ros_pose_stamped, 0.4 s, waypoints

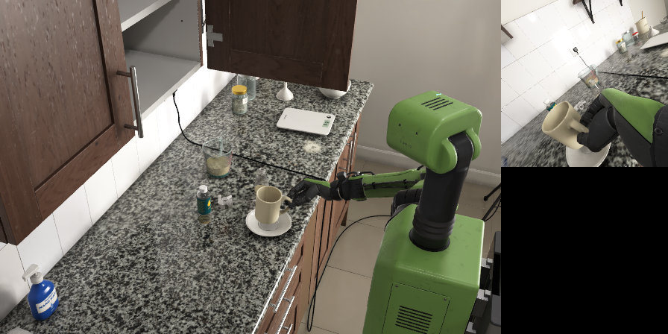R 461 -532 105, 63 66 -42, 70 -71 -6, 6, tips 14 33 123, 21 51 124, 5 57 125, -13 51 122. Camera 75 793 1202, 30 -76 -57, -93 -37 1
pose: {position: {x: 0.4605, y: -0.5325, z: 0.1049}, orientation: {x: -0.786, y: -0.303, z: -0.488, w: 0.229}}
gripper: {position: 0.0056}
thumb: {thumb_x: 0.0136, thumb_y: 0.0332, thumb_z: 0.1234}
index: {index_x: 0.0208, index_y: 0.0510, index_z: 0.1243}
middle: {middle_x: 0.0054, middle_y: 0.0566, middle_z: 0.1249}
ring: {ring_x: -0.0128, ring_y: 0.0505, ring_z: 0.1217}

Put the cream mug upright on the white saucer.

pose: {position: {x: 0.4590, y: -0.5323, z: 0.0833}, orientation: {x: -0.810, y: -0.251, z: -0.480, w: 0.223}}
gripper: {position: 0.0000}
thumb: {thumb_x: 0.0136, thumb_y: 0.0522, thumb_z: 0.1164}
index: {index_x: 0.0196, index_y: 0.0373, index_z: 0.1177}
middle: {middle_x: 0.0051, middle_y: 0.0446, middle_z: 0.1189}
ring: {ring_x: -0.0131, ring_y: 0.0537, ring_z: 0.1232}
